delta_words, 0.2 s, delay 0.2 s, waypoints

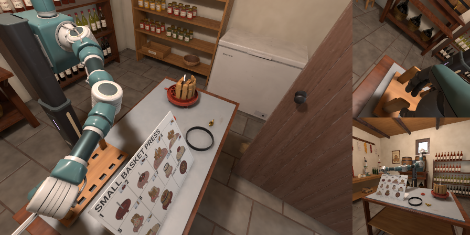R -328 594 159, 0 100 0, -88 0 47, 28, tips 15 25 124, 23 68 125, 6 68 125, -10 41 66, -21 39 60. Base. Camera 1549, 6 72 69, 100 -8 0

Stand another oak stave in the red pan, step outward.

R down 22 away 2 close 13t500505500i500493500m500491500r500500499l500500500 B500500500
